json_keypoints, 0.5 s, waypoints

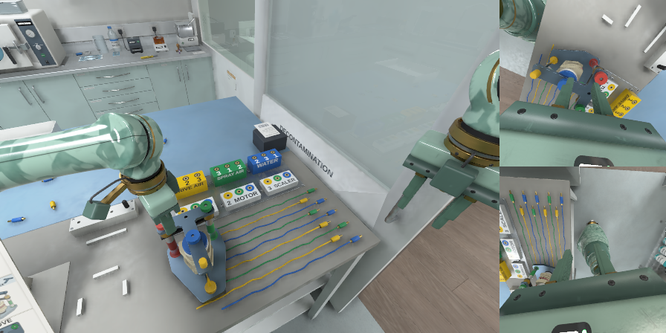R 327 -282 319, -1 0 -100, -76 -65 1, 41. L 373 179 215, 0 1 -100, 74 67 1, 34. Base. Head 0 42. Camera 115 1 606, 74 0 -67, 0 -100 0
{"right": {"points": [328.1, -282.1, 439.1, 349.6, -262.0, 318.8, 303.5, -302.0, 319.4]}, "left": {"points": [373.4, 178.1, 335.4, 393.5, 197.4, 215.6, 353.4, 161.5, 215.2]}, "base": [0.0, 0.0, 0.000], "head": [0.000, 0.732]}

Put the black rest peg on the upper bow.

{"right": {"points": [328.1, -282.5, 439.1, 349.6, -262.4, 318.8, 303.5, -302.3, 319.4]}, "left": {"points": [454.8, 285.1, 306.3, 460.8, 311.8, 186.4, 448.7, 259.4, 186.2]}, "head": [0.002, 0.734]}
